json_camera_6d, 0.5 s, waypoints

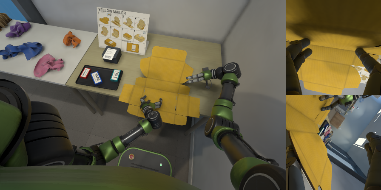R 266 -97 796, -97 18 15, -12 18 -98, 126, tips 0 -85 141, 12 74 147, -12 74 147. L 67 28 885, 32 -37 87, -94 -26 24, 92, tips 0 55 145, 12 -54 147, -12 -52 147. Base. Camera 806, 0 -49 -87
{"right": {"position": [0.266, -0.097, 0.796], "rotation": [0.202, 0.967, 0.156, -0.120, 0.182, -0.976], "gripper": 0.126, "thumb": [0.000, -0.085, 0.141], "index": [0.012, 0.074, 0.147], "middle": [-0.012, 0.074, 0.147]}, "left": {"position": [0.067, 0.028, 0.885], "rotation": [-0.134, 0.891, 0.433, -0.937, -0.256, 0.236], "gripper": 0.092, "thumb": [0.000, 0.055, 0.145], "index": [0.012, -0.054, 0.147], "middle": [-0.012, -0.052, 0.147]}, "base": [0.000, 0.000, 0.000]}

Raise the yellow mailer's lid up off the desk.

{"right": {"position": [0.243, -0.028, 0.765], "rotation": [0.156, 0.969, 0.194, 0.068, 0.185, -0.980], "gripper": 0.124, "thumb": [0.000, -0.077, 0.145], "index": [0.012, 0.073, 0.147], "middle": [-0.012, 0.073, 0.147]}, "left": {"position": [0.066, 0.031, 0.894], "rotation": [-0.143, 0.894, 0.425, -0.940, -0.257, 0.223], "gripper": 0.076, "thumb": [0.000, 0.051, 0.145], "index": [0.012, -0.046, 0.148], "middle": [-0.012, -0.053, 0.147]}, "base": [0.000, 0.000, 0.000]}
